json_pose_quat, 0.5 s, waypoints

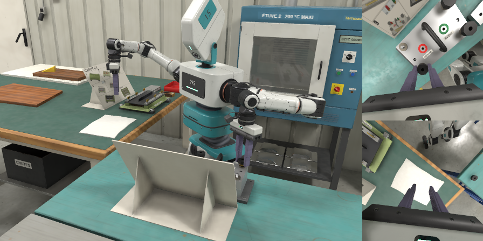R 400 -380 1122, 0 0 -100, 43 90 0, 45. L 198 442 1011, 0 0 -100, 3 -100 0, 34. Base. Camera 1010 1246 1622, -50 -78 -37, -84 54 1
{"right": {"position": [0.400, -0.380, 1.122], "rotation": [0.001, 0.223, 0.975, 0.001], "gripper": 0.045}, "left": {"position": [0.198, 0.442, 1.011], "rotation": [0.001, -1.000, -0.013, 0.000], "gripper": 0.034}, "base": [0.000, 0.000, 0.000]}

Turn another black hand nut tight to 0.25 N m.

{"right": {"position": [0.399, -0.380, 1.123]}, "left": {"gripper": 0.046}}
